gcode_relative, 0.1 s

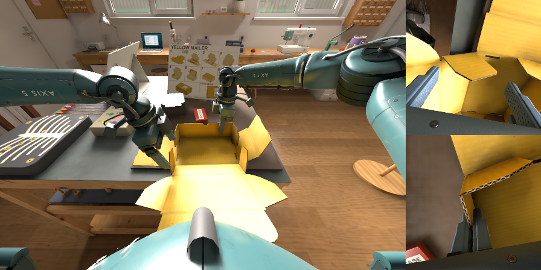R 549 -75 52, -5 7 -100, -100 -3 5, 3. L 384 101 104, 9 -27 -96, 100 2 9, 94. Base. Head 0 42. Camera 111 0 408, 75 0 -67, 0 -100 0

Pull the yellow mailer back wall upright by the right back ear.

T1 G91 G1 X0.0 Y0.0 Z0.0 A0.0 B0.0 C0.0 S0.0
T2 G91 G1 X5.7 Y-0.1 Z-6.2
